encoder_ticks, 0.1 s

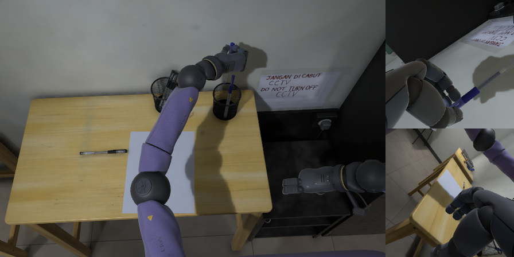R joints 103 44 -76 128 83 -54 -3, 476 -52 116, 24 13 -96, 7 99 15, 60, tips 17 2 105, 26 78 107, 7 78 107. L joints 111 20 -73 50 -61 34 57, 845 100 266, 95 -20 -22, 22 97 5, 5, tips 15 -19 105, 26 -40 101, 7 -40 101. Torso joints 136. Camera 168 247 1012, 50 -2 -87, -5 -100 -1
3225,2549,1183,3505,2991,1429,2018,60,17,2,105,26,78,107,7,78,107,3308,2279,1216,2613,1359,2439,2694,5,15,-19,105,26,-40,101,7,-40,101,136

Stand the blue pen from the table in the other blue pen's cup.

3225,2548,1183,3505,2991,1429,2018,60,17,3,105,26,78,107,7,78,107,3300,2288,1213,2631,1357,2429,2699,0,16,-28,104,26,-37,100,7,-37,100,136
